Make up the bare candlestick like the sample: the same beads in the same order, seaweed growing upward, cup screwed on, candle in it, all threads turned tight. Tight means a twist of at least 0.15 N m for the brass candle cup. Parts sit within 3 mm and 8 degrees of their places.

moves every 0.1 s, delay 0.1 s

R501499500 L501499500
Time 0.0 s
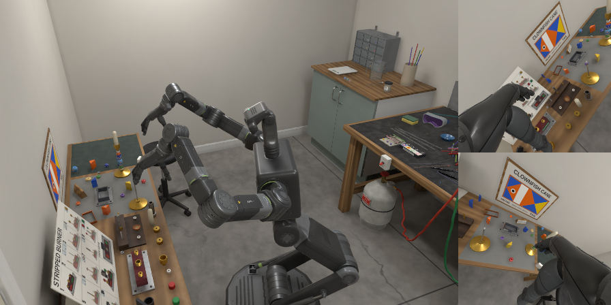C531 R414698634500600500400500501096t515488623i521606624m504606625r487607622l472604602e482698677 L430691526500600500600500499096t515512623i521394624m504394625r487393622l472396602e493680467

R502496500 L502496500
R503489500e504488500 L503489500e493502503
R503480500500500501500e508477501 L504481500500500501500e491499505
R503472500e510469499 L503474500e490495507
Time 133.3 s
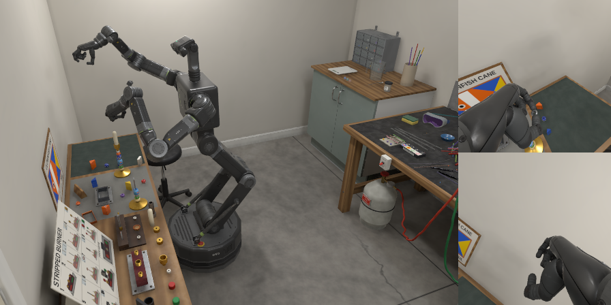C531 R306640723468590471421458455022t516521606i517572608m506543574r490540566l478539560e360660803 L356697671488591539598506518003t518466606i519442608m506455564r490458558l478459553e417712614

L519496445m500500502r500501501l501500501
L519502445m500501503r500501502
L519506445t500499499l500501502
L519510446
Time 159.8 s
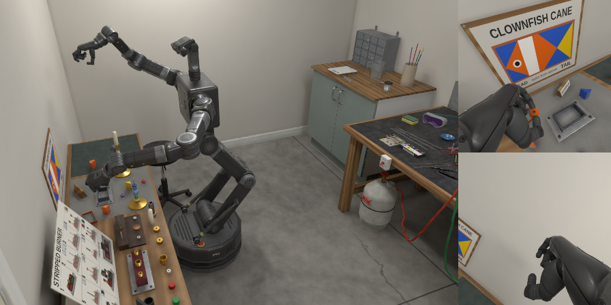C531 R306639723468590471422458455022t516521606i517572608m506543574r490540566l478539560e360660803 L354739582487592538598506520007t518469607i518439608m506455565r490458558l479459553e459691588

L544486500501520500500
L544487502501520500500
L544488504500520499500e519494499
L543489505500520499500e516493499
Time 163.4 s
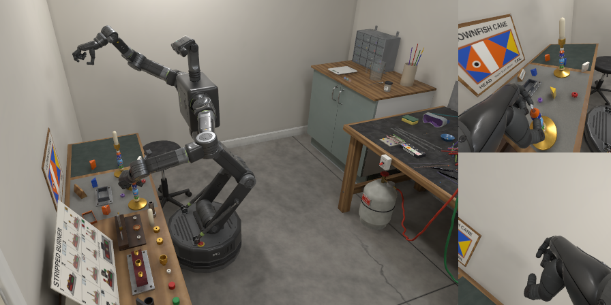C531 R306639723468590471422458455022t516521606i517572608m506543574r490540566l478539560e360660803 L390743589509591540594505467019t517476607i517428607m506457574r490460566l479461560e479690587

hold
hold
L500498500
L498495493
L495492484
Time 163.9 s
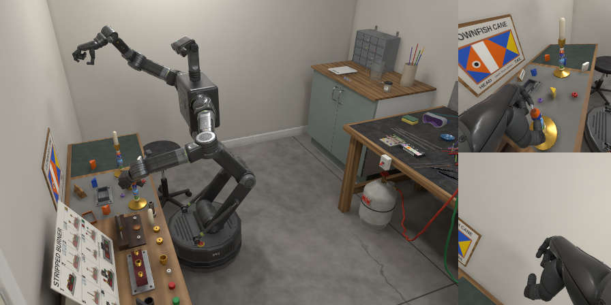C531 R306639723468590471422458455022t516521606i517572608m506543574r490540566l478539560e360660803 L390743589509591540594505466019t517477607i517430608m506457574r490460566l479461560e478690587

L491491475497500499500
L490491471495500499500
L491493474494500498500
L494495480494500498500e484496500
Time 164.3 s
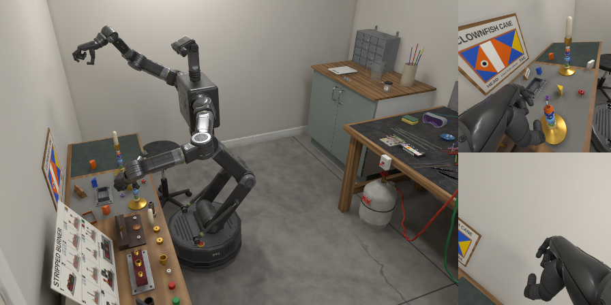C531 R306639723468590471422458455022t516521606i517572608m506543574r490540566l478539560e360660803 L387740580510592537594504466019t517477607i517430608m506457574r490460566l479461560e472691587

L497497489
hold
hold
hold
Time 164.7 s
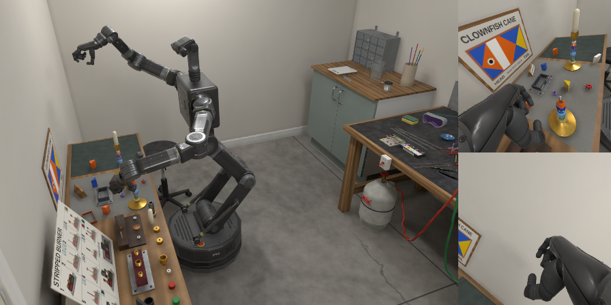C531 R306639723468590471422458455022t516521606i517572608m506543574r490540566l478539560e360660803 L385739574511594533594500466019t517477607i517430608m506457574r490460566l479461560e467690587

hold
hold
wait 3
B499503500
L501498502 B496512500
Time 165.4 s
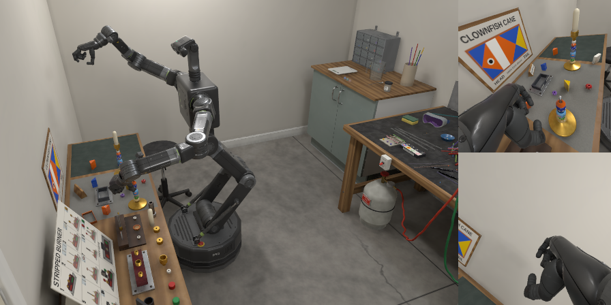C531 R306639723468590471422458455022t516521606i517572608m506543574r490540566l478539560e360660803 L385739574511594533594500466019t517477607i517430608m506457574r490460566l479461560e467690587

B492524500
B488536500
B485546500
L503501497 B483552500
